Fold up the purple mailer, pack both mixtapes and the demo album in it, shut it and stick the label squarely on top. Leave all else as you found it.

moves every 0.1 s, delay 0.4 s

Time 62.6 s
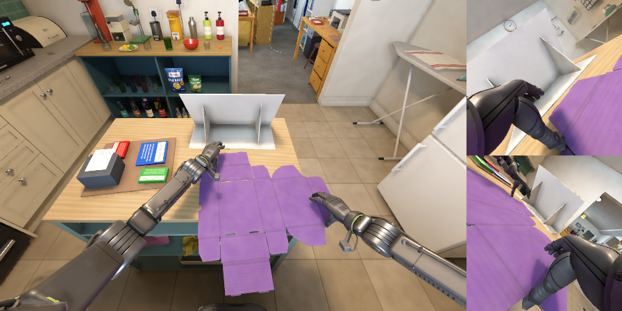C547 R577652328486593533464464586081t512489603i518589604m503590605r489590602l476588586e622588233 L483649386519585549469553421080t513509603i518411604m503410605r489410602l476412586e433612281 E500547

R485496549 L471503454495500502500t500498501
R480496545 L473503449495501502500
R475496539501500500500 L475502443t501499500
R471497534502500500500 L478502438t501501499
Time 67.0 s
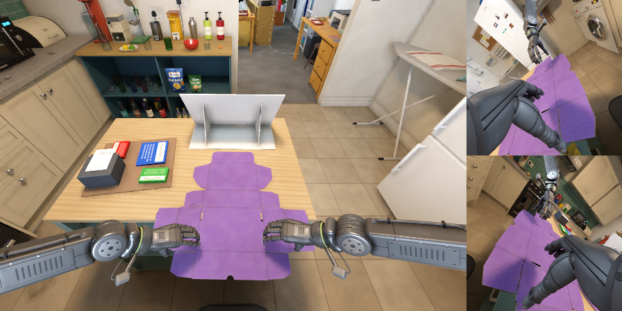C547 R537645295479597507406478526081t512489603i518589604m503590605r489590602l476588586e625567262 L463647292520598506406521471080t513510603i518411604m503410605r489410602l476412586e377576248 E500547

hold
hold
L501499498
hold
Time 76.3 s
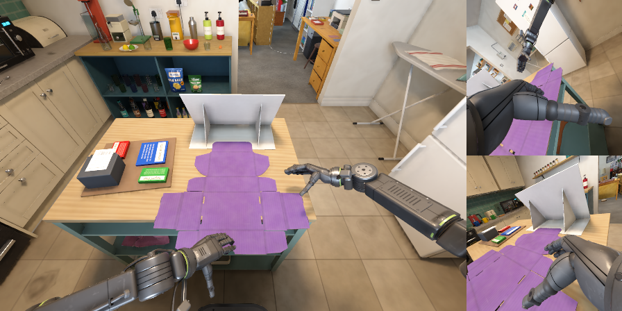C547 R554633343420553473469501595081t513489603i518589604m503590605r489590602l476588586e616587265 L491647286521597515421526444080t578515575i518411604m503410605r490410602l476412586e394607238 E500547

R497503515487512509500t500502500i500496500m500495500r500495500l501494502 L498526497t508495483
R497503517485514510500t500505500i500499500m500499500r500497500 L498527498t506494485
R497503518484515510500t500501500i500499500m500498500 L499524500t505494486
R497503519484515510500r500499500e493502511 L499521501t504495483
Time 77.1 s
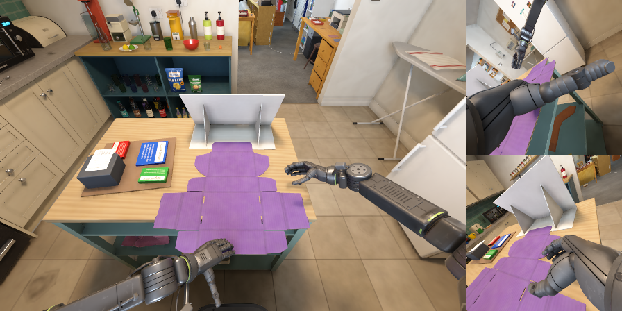C547 R553633350410538479485517597056t513506604i518575606m503575605r490575602l477575591e613589268 L490657286521597514421526444078t601501540i518411604m503410605r490410602l477412585e396608236 E500547

R496503518484516511500 L500512501
R497503518484515510500
R496503518484515510500
R496503518484515510500
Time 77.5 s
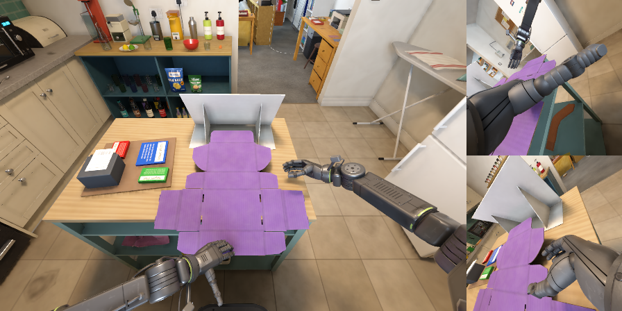C547 R552634358403522491500538593056t513505604i518574605m504574605r490574602l477575591e610590271 L490664287521597515421526444071t604494529i518411604m504410605r490410602l476412586e397610236 E500547

R496502515486513509500e493503507
R497501511489510507500e494503505
R498500507493507504500
hold
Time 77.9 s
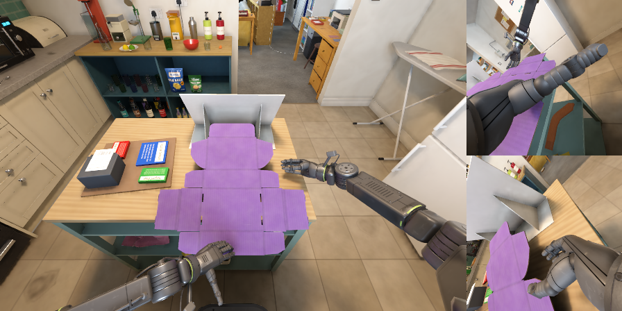C547 R550635364401510505509555583056t513505604i518574605m504574605r490574602l477575591e607592274 L490667287521597515421526444071t603495529i518411604m503410605r489409602l475412586e398611236 E500547

hold
hold
hold
R497502499
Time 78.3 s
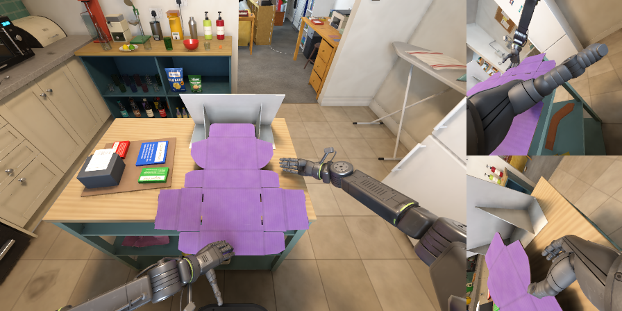C547 R550636369401503515514566574056t513505604i518574605m503574605r490574602l477575591e605592276 L490667287521597515421526444072t603495529i518411604m503410605r489409602l475412586e398611236 E500547

R492505499
R482509498
R473510498
R465508498
R460504499
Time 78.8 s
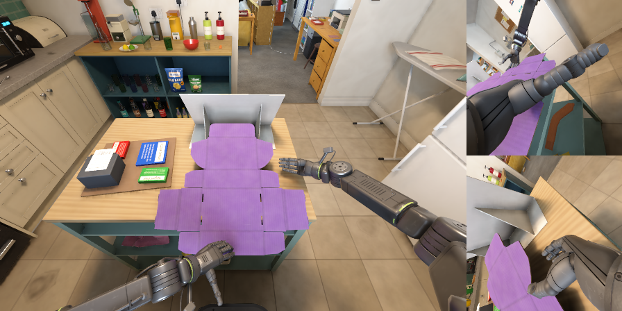C547 R549636369401503516514566574056t513505604i518574605m504574605r490574602l477575591e605592276 L490667287521597515421526444072t603495528i518411604m503410605r489409602l475412586e398611236 E500547

R459501499
R461499499
R470499499
R480499499
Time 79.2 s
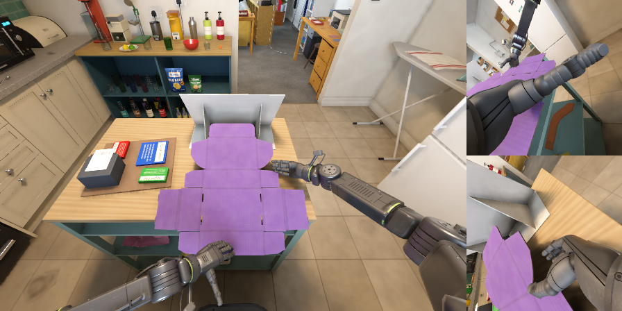C547 R540639369401503516514566574056t513505604i518574605m503574605r490574602l477575591e602595277 L490667287521597515421526444072t603496528i518411604m503410605r490409602l475412586e398611236 E500547

hold
hold
Lt500501500
hold
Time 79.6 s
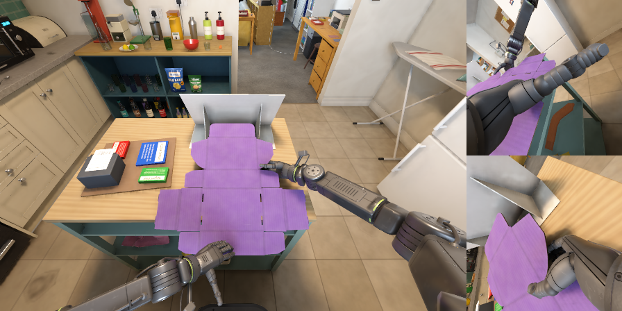C547 R528639369401503516514566574056t513505604i518574605m503574605r490574602l477575591e598595281 L491667287521597515421526444072t603496528i518411604m503410605r490409602l475412586e399611236 E500547

hold
Rt500506500i500496500m500495500r500495500l500494501 L501494499501499499500
L504486499502497498500
Ri500496500m500495500r500495500 L510474503504492496500
Rt500504500m500499500r500497500l500499500 L516467509506488494500
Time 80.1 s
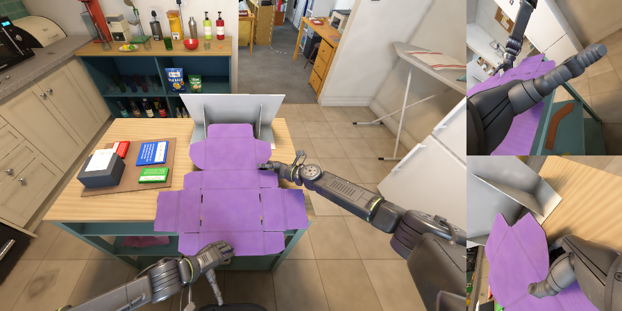C547 R527639369401503516514566574056t513505604i518574605m503574605r490574602l477575591e598595281 L490667287521597515421526444070t604494529i518411604m503410605r490410602l475412586e398611236 E500547

Rt500515498i500492499m500497499r500495500l500497500 L520471523509485491500
R500499499t501526495i500486499m500494499 L521480536511483490500
Rt499497500i500499500m500499500r499500500l500501500 L521488546513482489500
Rr500502500 L521493549514482489500
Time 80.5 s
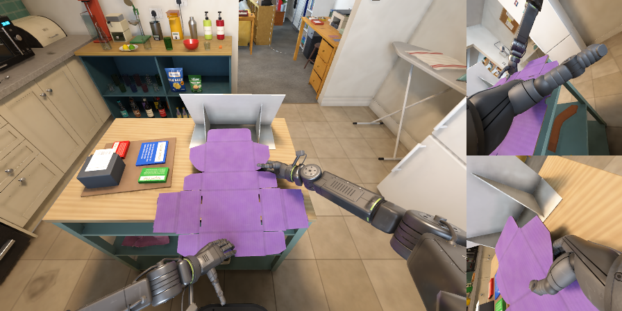C547 R527639368401503516514566574046t513511604i517570605m504569605r490569602l477570592e598595281 L493661288523596518425529441071t603494529i518411604m503410605r490410602l475412586e399611233 E500547

Ri500508501 L521497548514482489500
Ri500504500 L519502545513484490500
L515513533509488493500
L509523520506492496500
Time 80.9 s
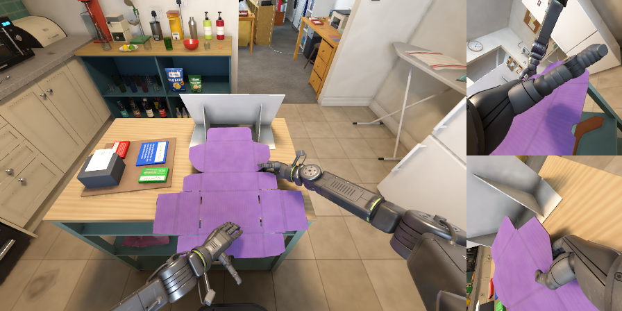C547 R527639369401503516514566574028t513524603i517563605m504565605r489566602l477569592e598595281 L500655300529589534441545432072t603495529i518411604m503410605r490410602l475412586e410619227 E500547

R499499498500499500500 L504527508
R498499495500496500500 L501524502
R496498489500490501500i501499500 L500516499
R493497484500484501500
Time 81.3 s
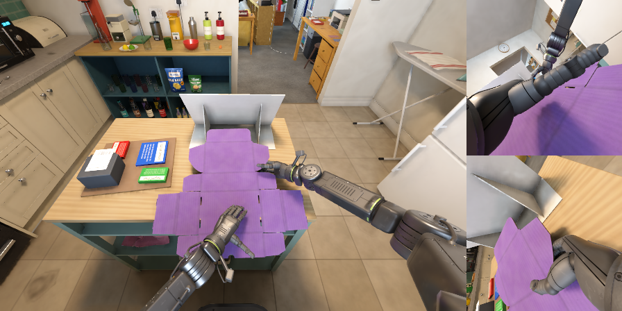C547 R527639369401503516514566574044t512511604i517569605m504567605r490568602l477570592e597595281 L505656315530581550458559431072t603495529i518411604m503410605r490410602l475412585e431626222 E500547

R492497480502480502500i501496500e496504500 Lm500505501
R493496478505480503500i500495500 L500506500r500503501
R496496478510482503500i500494500 Li500503501
R498495479515484504500i499493499 Lm501507502
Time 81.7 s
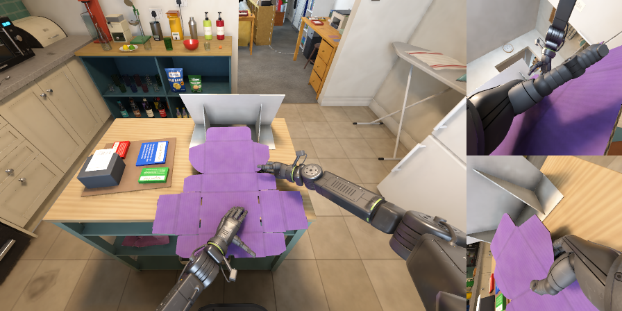C547 R526639367401503510509566574046t512511604i518572605m504567605r490568602l477570592e597596281 L506662317530579553461561431075t603495529i518409604m503406604r489408601l475412586e439627219 E500547

R500496479519486504500i499492499
R500497479521488505500i499491499
R501498480522490505500i499490500 Li500503501m500508503r500505502
R501499481523491505500i500489500 Lm500509503
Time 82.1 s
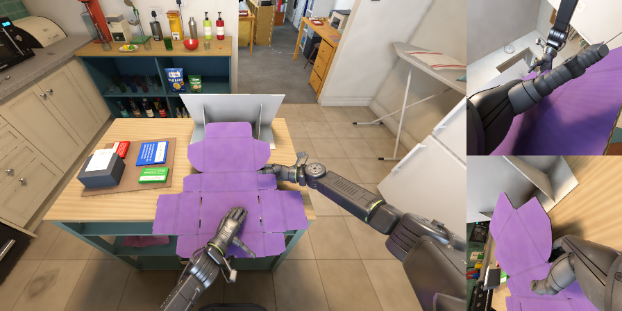C547 R525638359401501488491561579047t512511604i519572605m504568605r490568602l477570592e596598281 L506662317531578554461562432077t603496529i518408603m503405603r489406601l475412585e440627218 E500547

R501501481524492504500i500488500 Lm500507502r500504502
R500502481524492503500i500487500 Lm499506502
R500502481524493502500
R500503481524494501500i499488499
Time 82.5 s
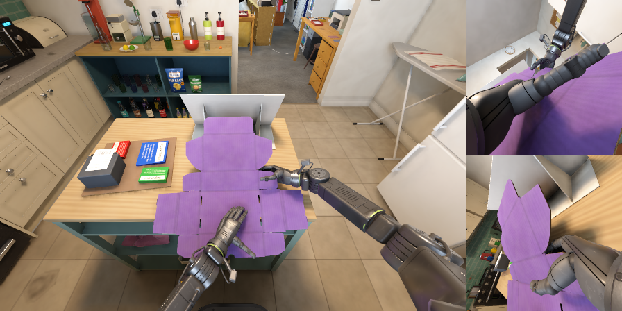C547 R525637353403500475477540589046t512511604i518572605m504567605r490568602l477570592e595603277 L506662317531578555461563433077t603496529i518408603m504404603r490406601l475412585e441627218 E500547

R500503480524496500500 Lm500504502
R499503481524497498500
R500504481524498497500 Lr499502500
R500504482525498496500 Li500504501m500503501
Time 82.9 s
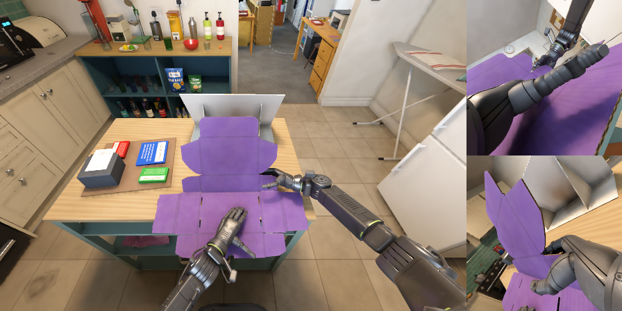C547 R526638347406505467468514594044t512511604i518568606m504567605r490568602l477570592e593607273 L506663317531578554461562432076t603496529i518408603m504406603r490407601l475412585e441627218 E500547

R500505482525499496500i500495499 Li500504502
R499506483525499495500
R499507483524499494500i500497500
R499507484524499493500
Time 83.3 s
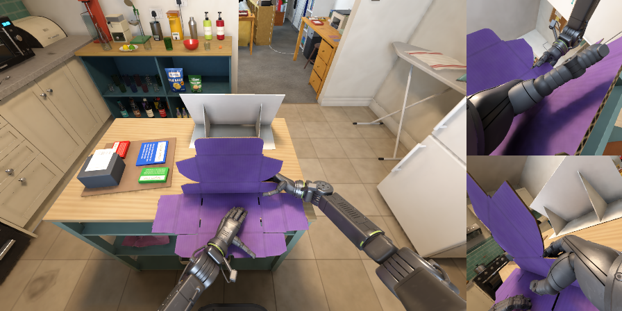C547 R526639341407516467465489593042t512511604i517564605m504567605r490568602l477570592e592611268 L506663317530579554461562432076t603496528i518408603m504406604r490408602l475412585e440627219 E500547

R499508485524499493500i500498500 Lr500501500
R499508485523498492500i500498500 Lr500502501
R499509486522497491500i501499500 Lm500502501
R499509487522496489500i501499500
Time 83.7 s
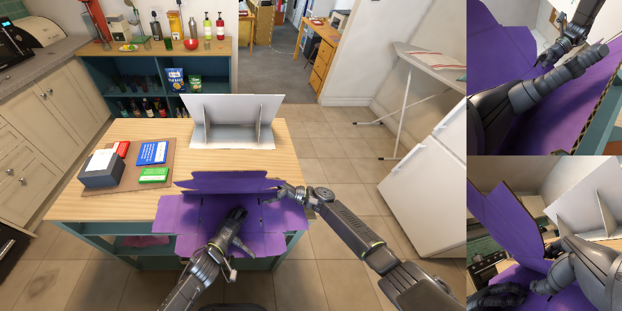C547 R526642336409530473463465586042t512511604i517564605m504567605r490568602l477570592e592614262 L506663317530579553461561431076t603496528i518409603m504406604r489408601l475412585e440627219 E500547

R499509488520496487500i501499500
R500508489518495485500i501499500
R500507490514496485500 Lm500501500
R500506492510496487500i501499500
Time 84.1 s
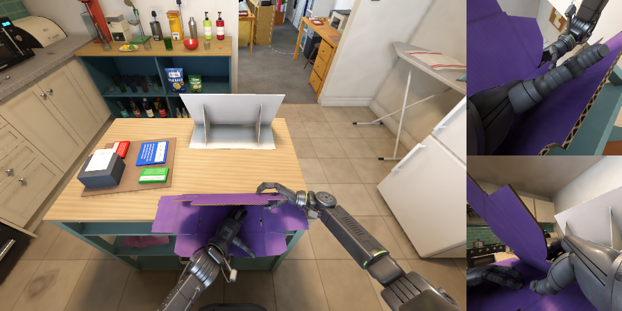C547 R526645332413545481457448574043t512511604i517566605m504567605r490568602l477570592e592615257 L506663317530579553461561431076t603496528i518409603m503407604r489409602l475412585e440627219 E500547

R499504494506498492500
Ri500495500 Li499503501
R497503496501499498500i500493500
Ri500492500m500496500
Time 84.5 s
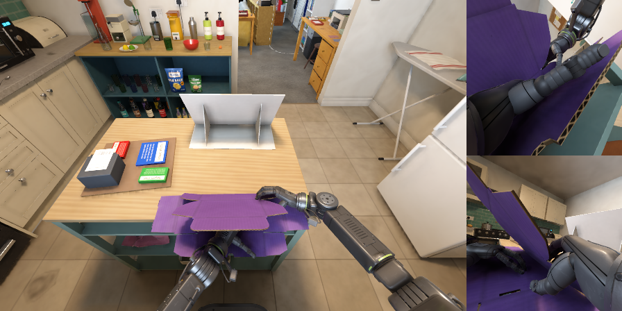C547 R527648329422561488445442560046t512511604i518569605m503569605r490568602l477570592e594615255 L506663317530579553461561431075t603496528i518409604m503407604r489409602l475412585e440627219 E500547

Ri501491500 Lm500500501
R497502497m500495500 Li500504501
Ri501490500
Ri501489500m500494499 Lm500501500
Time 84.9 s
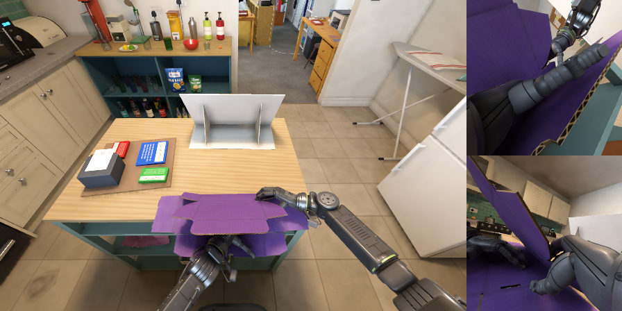C547 R527648329425565490442442557048t512511604i517572605m503570605r490568602l477570592e596614254 L506663317530579553461561431075t603496528i517409603m503407604r489409602l475412585e440627219 E500547

hold
Ri500489499m500494499
R498502497499499500500i500489499 Lr500501500
R498502498497500502500i500489499 Li500503501
R498500500494501506500i500489499m501494499
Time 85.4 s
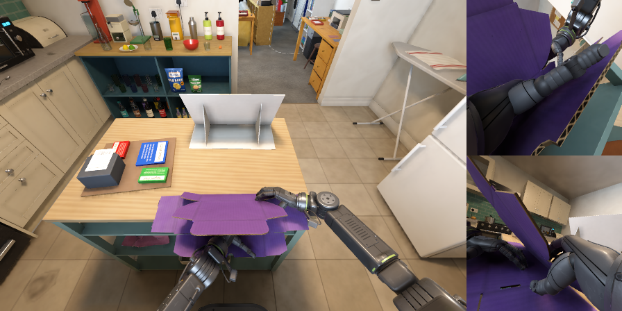C547 R527648329425566490442442557047t512511604i518571605m503570606r490568602l477570592e596614254 L506663317530579553461561431076t603496528i517409603m503406605r489409602l475412585e440627219 E500547

R498498503490502511500e492503504 Lr500501501
R498496506487503514500
R498494508483504514500 Lr500502501
R499492510480504513500i500493500m500499500
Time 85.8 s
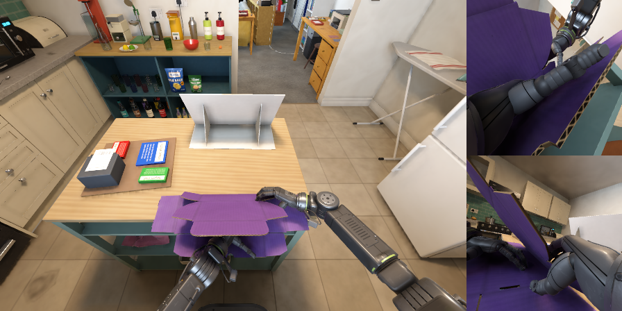C547 R527648329425565490442442557045t512511604i518569605m503568605r490568602l477570592e596614255 L506663317530579553461561431076t603496528i518409603m503406604r489410602l475412585e440627219 E500547

R499490511478504512500i500496500m499502500 Lr500502500
R500490512478503510500i500498500m499504500 Lm500500501
R499490512477502508500i500501500m500504500 Lm501500500
R500491513477501507500 Lm500501500
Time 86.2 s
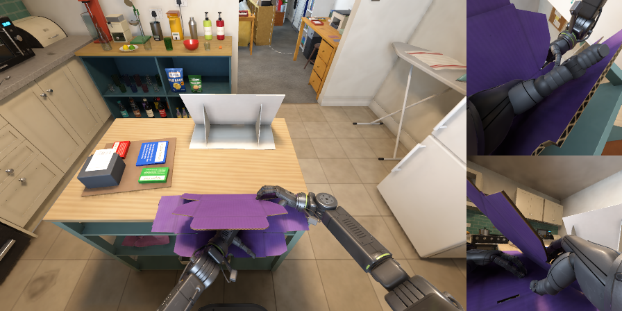C547 R526647330416552485452443566040t512511604i518563605m504564605r490568602l477570592e593615256 L506663317530579553461561431076t603496528i518409603m504406604r489409602l475412585e440627219 E500547

R500492514476501507500i500502500 Lm500501500
R500493515476501506500i500503500e501492516
R500494516476501505500i500503500e501491517
R500494518476502504500i500503500e501491518
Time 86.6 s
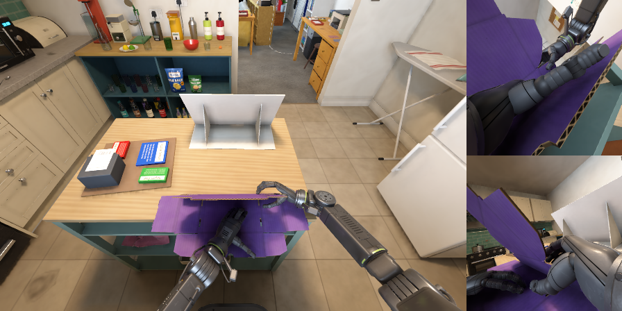C547 R526643334410537476461456581040t512511604i518561605m503566605r490568602l477570592e592615259 L506663317530579553461561431076t603496528i518409603m504406605r489410602l475412585e440627219 E500547

R500496519476502504500e498492518
R500496519477502503500i500501500 Li499502501
R500497518478502503500i500501500
R499498515482501502500 Lr500502501
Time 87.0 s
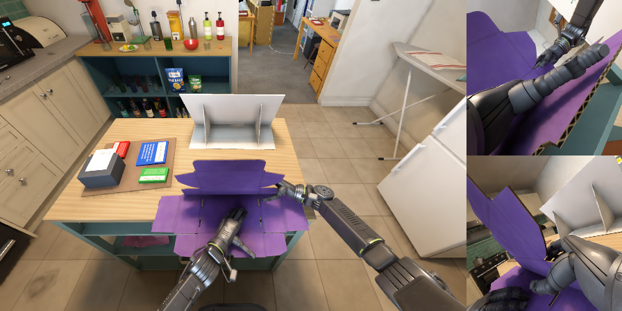C547 R526640339408522469464478591043t512511604i518565605m504567605r490568602l477570592e591613265 L506663317530579553461561431076t603496528i518409603m504406604r489410602l475412585e440627219 E500547

R499499510489501501500 Li500503501
R499499504495501500500
hold
hold
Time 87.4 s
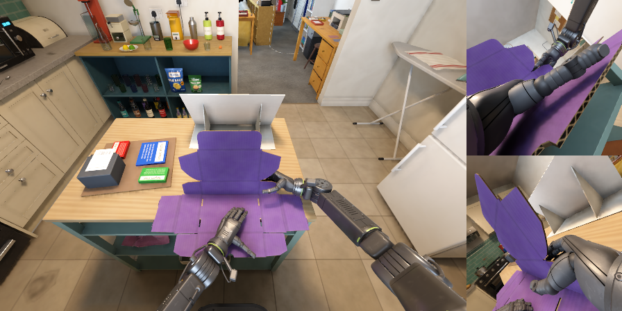C547 R526639345406509466466502594044t512511604i518567605m504567605r490568602l477570592e590610271 L506663317530579553461561431076t603496528i518409603m504406604r489410602l475412585e440627219 E500547

R500500499500500500500
hold
hold
R499499500 L499500500
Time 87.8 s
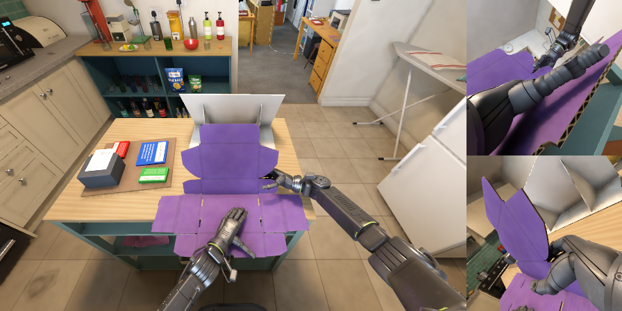C547 R526638348406505466467511594044t512511604i518568605m504567605r490568602l477570592e590609273 L506663317530579553461561431076t603496528i518409603m504406604r489410602l475412585e440627219 E500547

L499498500
L498495503499498500500
L495492506498495500500m500504501
L491492514497489501500i500501501r500499500
L487493520497484501500
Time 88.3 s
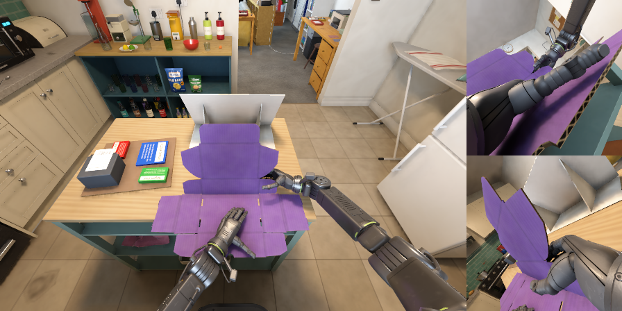C547 R526638348406505466467511594044t512511604i518568605m504567605r490568602l477570592e590609273 L506663317530579553461561431076t603496528i518409603m504406604r489410602l475412585e440627219 E500547

L485495525496481502500e539501498
L483497526496480502500e539500502
R500499501 L486498525497483502500e529501509
R499499503 L489498522498487501500e518501514
